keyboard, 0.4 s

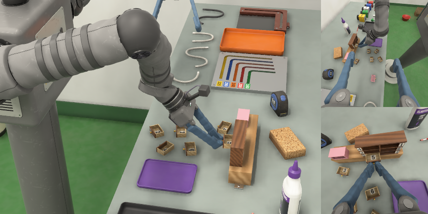R 130 924 1184, 66 75 -10, -15 0 -99, 4. L 21 691 1427, -6 63 -78, -98 11 16, 124. Camera 982, -2 56 83, 100 3 0

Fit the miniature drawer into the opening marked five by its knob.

R> d6 e2 x3
